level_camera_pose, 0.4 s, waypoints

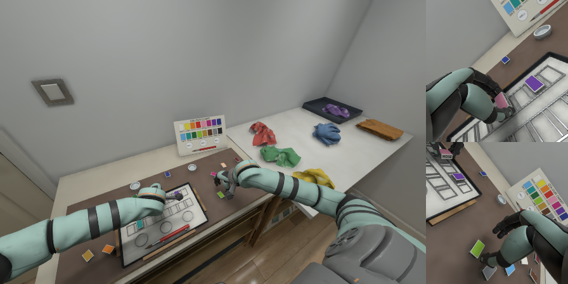R 59 548 386, 0 100 0, -59 0 81, 41, tips 12 13 105, 18 66 105, 3 66 105. L -185 575 351, 7 99 14, 49 9 -87, 27, tips 13 -19 104, 18 -58 105, 3 -59 105. Base. Camera 626, 3 62 78, 100 -4 0
R515637346500600500441500581041t500500500i500500500m500500500 L454644338507599514549509413027t500500500i500500500m500500500 B500500500

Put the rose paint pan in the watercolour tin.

R514643346500600500441500581041i500501500 L454646337507599515552509415012t501490498i500506499m500504499
